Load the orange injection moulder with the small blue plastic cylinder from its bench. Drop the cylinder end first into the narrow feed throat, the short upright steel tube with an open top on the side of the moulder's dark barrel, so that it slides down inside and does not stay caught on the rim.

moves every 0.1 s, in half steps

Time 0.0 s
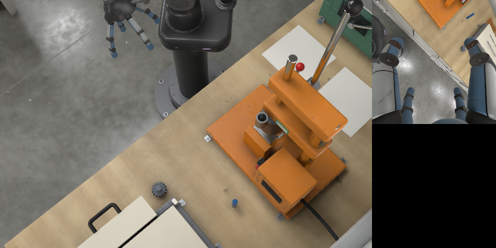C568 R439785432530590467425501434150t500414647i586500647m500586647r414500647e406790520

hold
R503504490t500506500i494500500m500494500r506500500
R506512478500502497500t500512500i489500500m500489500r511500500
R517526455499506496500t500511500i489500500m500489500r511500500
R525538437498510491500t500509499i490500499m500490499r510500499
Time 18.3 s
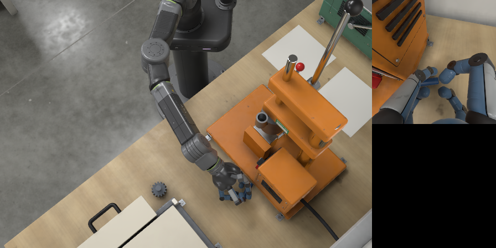C568 R523863323564558450424555466007t500500646i523500608m500523608r477500608e448829438

R509516506
hold
hold
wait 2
R500502500
R501506502503502500500
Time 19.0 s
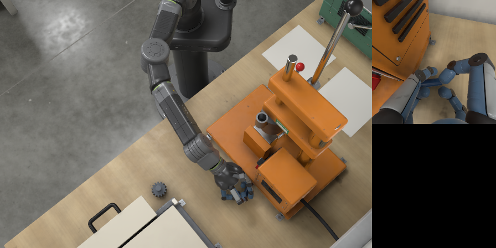C568 R524865324564558450424555465007t500500646i523500608m500523608r477500608e448829439

R501510502
R502512503504500502500
R502512503502500503500
R502512503502500503500
R502510503502500503500
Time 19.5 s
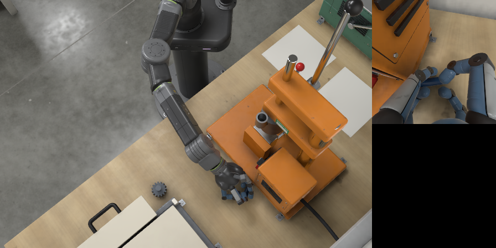C568 R525868324563560451423554467007t500500646i523500608m500523608r477500608e448830438

R501510502
R500508503502500503500
R496506505
R494502505502500503500
R489502506502500503500
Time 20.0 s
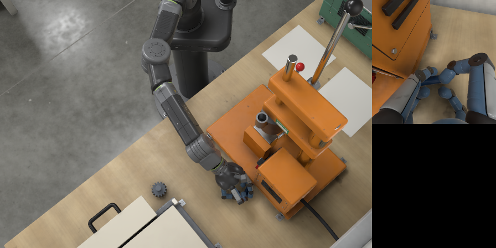C568 R524869325562562452422553468007t500500646i523500608m500523608r477500608e448829438

R489502506502500503500
R488502507502500503500
R488500507502500503500t500501500
R488500507502500503500
R489502506502500503500
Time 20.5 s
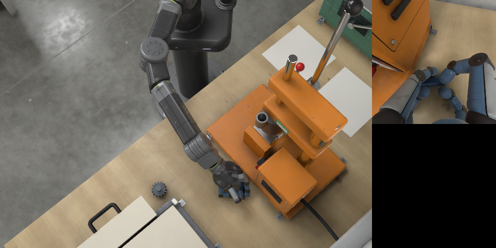C568 R522869326560565453420552469007t500500646i523500608m500523608r477500608e446828439

R490502507502500503500
R490502507502500503500
R488500507
R489500506
hold
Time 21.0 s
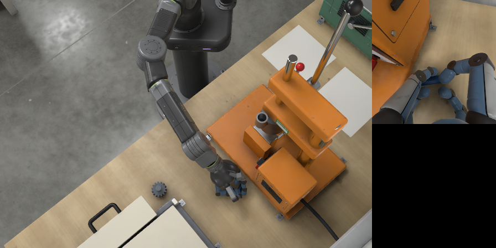C568 R519870328559566454419551470007t500500646i523500608m500523608r477500608e445827440

hold
hold
R490500507
R480500513
R465500521
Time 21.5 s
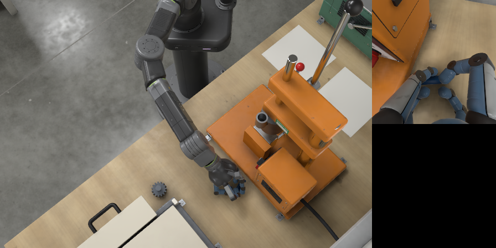C568 R518870329559566454419551470007t500500646i523500608m500523608r477500608e442827441

R456500525e454486522
R449500528
R445500530
R445500533
R445500533
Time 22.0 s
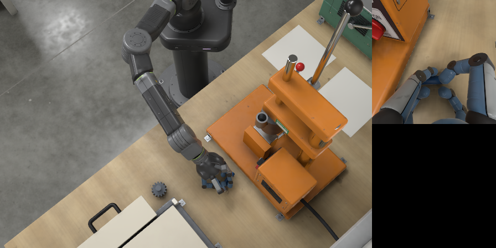C568 R507870335559566454419551470007t500500646i523500608m500523608r477500608e431824447

R445500533
R444500532501498502500
R444498532e458490534
R445498530
R453500527
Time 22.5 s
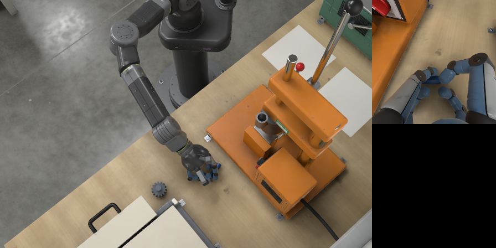C568 R495870342559567455419550469007t500500646i523500608m500523608r477500608e420823454

R461500524
R471500519
R475500513
R481502511
R483500510
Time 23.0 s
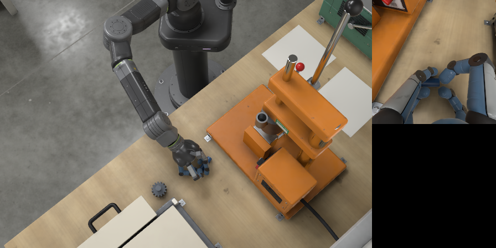C568 R488870346559567455419550469007t500500646i523500608m500523608r477500608e415823459

R488500507
R494498502
R500486500
R502470499
R500448497
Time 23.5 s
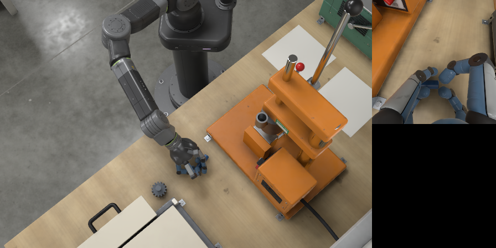C568 R486868347559567455419550469007t500500646i523500608m500523608r477500608e414822460

R498434494e511468502
R496426491
R493424488
R493438488
R493454490
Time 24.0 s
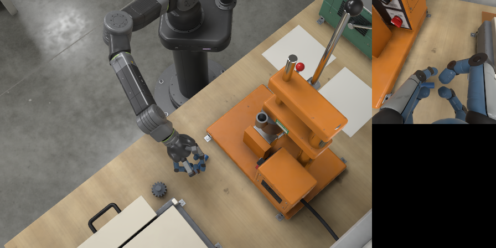C568 R485853345559567455419550469007t500500646i523500608m500523608r477500608e417816459

R496474495
hold
hold
hold
Rt500499501i501500501r500500501
Rt500487505i504500511m500504511r496500511
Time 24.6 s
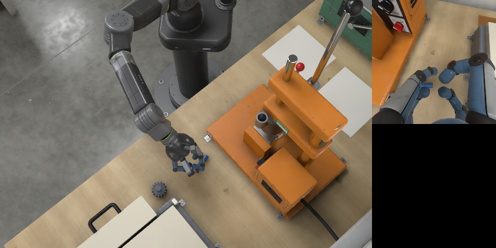C568 R485849344559567455419550469007t500500647i523500609m500523609r477500609e418815459

Rt500465509i520500531m500520531r480500531
Rt500438506i546500538m500547538r453500538
Rt500433498i556500527m500556527r444500527
Ri541500510m500541510r459500510
hold
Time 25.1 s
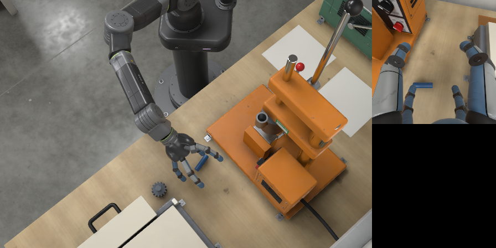C568 R485849344559567455419550469140t500424651i579500648m500579648r421500648e418815459

Rt500487495i509500498m500509498r491500498
hold
R500500500500498503500t500498497i500500499m500500499r500500499
R502500506498490511500t500507499i491500500m500492500r508500500
R504500512497482522500t500514500i489500500m500489500r511500500
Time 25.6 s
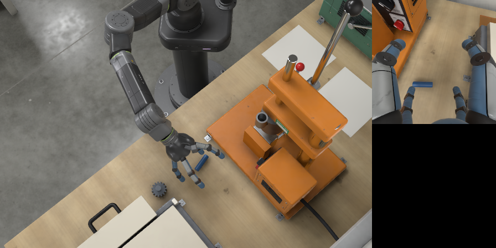C568 R485849345558569456419547466143t500420647i579500647m500579647r421500647e418815459

R504502515495474531500t500512500i489500500m500489500r511500500
R504502515495472536500t500508499i490500499m500490499r510500499
R505504514495470536500t500504499i490500499m500490499r510500499
R505502514495470536500t500504500i489500500m500489500r511500500e533472488
R504504512496470535500t500505500i488500500m500488500r512500500
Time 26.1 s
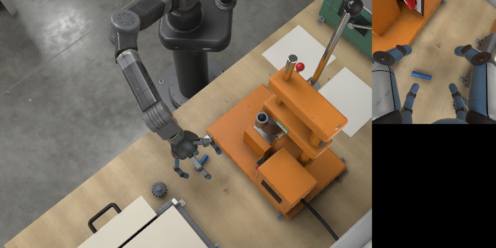C568 R486850349547581465419524447115t500433646i563500647m500563647r437500647e424811456

R507504512496470535500t500507500i488500500m500488500r512500500
R506504511495472536500t500508500i488500500m500488500r512500500
R506504511495472536500t500509500i488500500m500488500r512500500
R506504511495472536500t500509500i488500500m500488500r512500500
R503506510496470535500t500509500i488500500m500488500r512500500
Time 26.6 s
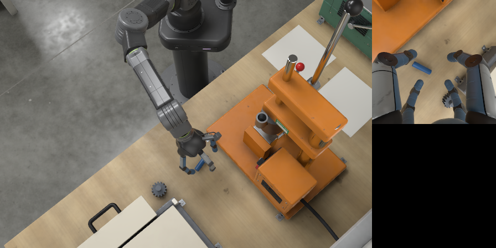C568 R486852351530591470429500429084t500445646i545500647m500546647r455500647e431806454

R503504510495470536500t500509500i488500500m500488500r512500500
R504504509495470536500t500512500i488500500m500488500r512500500
R506506511495472536500t500512500i488500500m500488500r512500500
R506508511496472535500t500512500i495500500m500495500r505500500
R506506511496472535500t500512500i495500500m500495500r505500500e529476499
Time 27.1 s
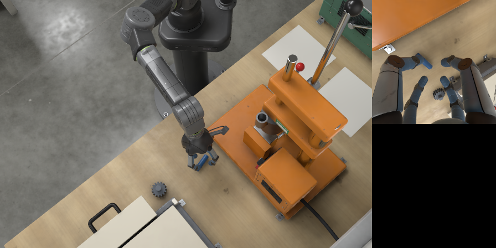C568 R487853353511595471450480416053t500462646i531500647m500531647r469500647e436803452

R506506511496470535500i499500500m500499500r501500500
R506506511495470536500t500502499i492500498m500492498r508500498
R503508510495470536500t500501500i499500500m500499500r501500500
R506508511495470536500t500501500i498500500m500498500r502500500
R506508511495472536500t500505499i496500498m500496498r504500498
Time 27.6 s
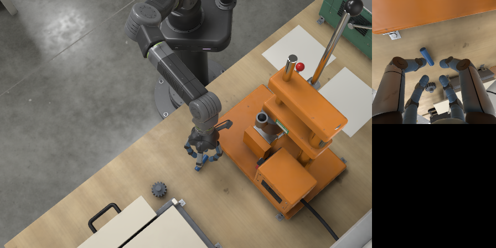C568 R487855356492594468477467408043t500468646i527500646m500527646r473500646e442798453

R506510511495472536500t500503500i501500500m500501500r499500500
R506510511495472536500i498500499m500498499r502500499
R504512512496470535500t500503499i495500498m500495498r505500498
R505512514496470535500t500499501i501500501m500501501r499500501
R505512514496472535500t500500501i504500502m500504502r496500502
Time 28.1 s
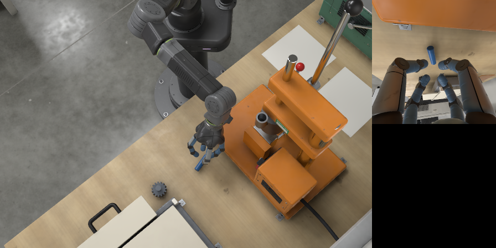C568 R488857358475588461508461408037t500471646i524500645m500524645r476500645e445795453

R505514514495474534500m500505502r495500502e517480510
R503510510497482522500i503500501
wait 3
R500500500500500500500
hold
hold
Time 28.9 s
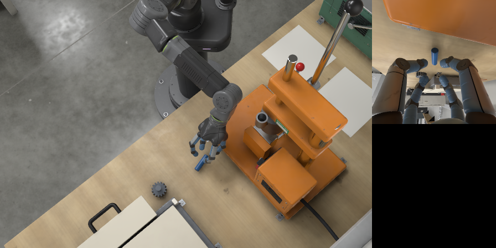C568 R488858360468584456522462410041t500471647i528500647m500528647r472500647e447792455

R498508497
R494516492
R492526486
R490532483
R491532484
